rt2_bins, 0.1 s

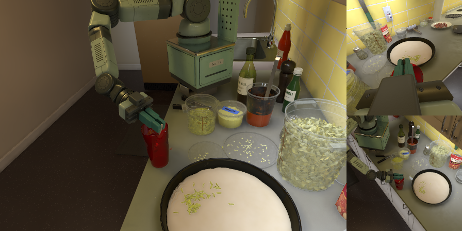R 396 363 1069, -30 91 -28, 95 31 0, 8. Camera 590 837 1443, -38 -74 -56, -86 50 -8

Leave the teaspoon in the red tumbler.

0 128 128 126 128 128 128 206
